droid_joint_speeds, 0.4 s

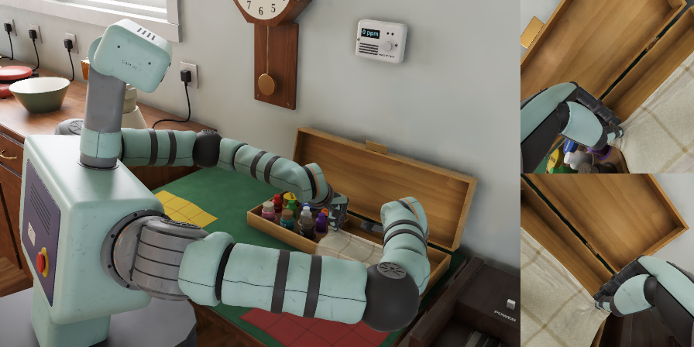R joints 78 66 -67 90 72 -51 53, 675 -239 80, 14 3 -99, 96 25 15, 0, tips 10 35 104, 18 38 104, 4 43 106. L joints 91 18 -69 76 67 -110 125, 625 -45 79, 14 4 -99, -96 -25 -14, 0, tips 14 -29 104, 18 -41 105, 4 -35 103. Torso joints 154. Base. Camera -114 -783 733, 51 74 -45, 83 -56 0

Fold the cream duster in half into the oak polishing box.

[0.00, -0.19, -0.05, -0.27, -0.20, 0.21, -0.03, 0.99, 0.000, 0.000, 0.000, 0.000, 0.000, 0.000, 0.000, 0.000, 0.000, -0.02, -0.05, -0.09, -0.24, -0.28, 0.31, -0.16, 1.00, 0.000, 0.000, 0.000, 0.000, 0.000, 0.000, 0.000, 0.000, 0.000, 0.004, 0.000, 0.000, 0.000]
